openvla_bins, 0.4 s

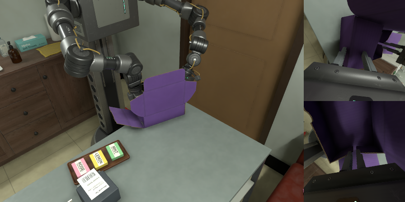R -65 37 1191, 14 77 63, 42 53 -74, 13. L 135 -47 1256, -43 86 27, -81 -24 -54, 48. Base. Camera 1609, -5 -79 -61

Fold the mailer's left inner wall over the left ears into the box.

128 128 128 128 128 128 35 127 149 137 110 153 80 93 128 128 128
